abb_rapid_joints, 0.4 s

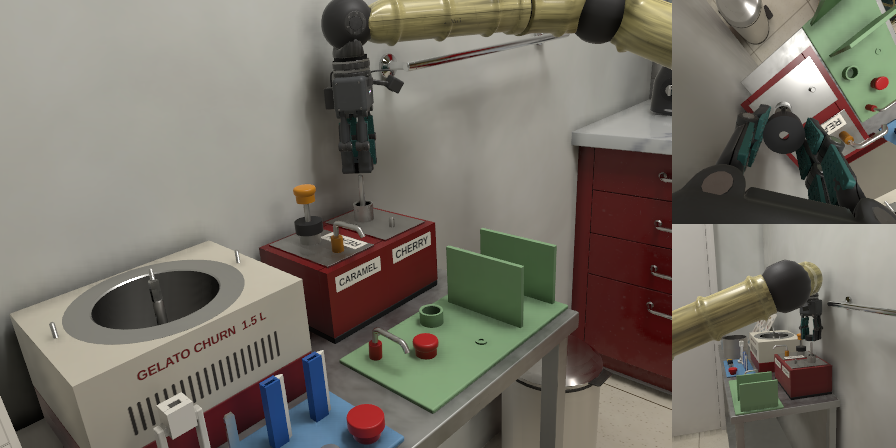R joints 112 17 81 80 111 92 -149, 801 64 244, 0 0 -100, -51 86 0, 45. Torso joints 475. Camera 117 805 496, 67 -65 -34, -72 -69 -10
MoveAbsJ [112.2,17.2,81.0,80.1,111.1,91.6,-149.4], vmax, fine, tool0;
g_MoveTo 45.5;
Set_torso [475.3];

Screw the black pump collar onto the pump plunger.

MoveAbsJ [111.5,17.3,81.0,80.4,110.5,91.2,-152.2], vmax, fine, tool0;
g_MoveTo 36.7;
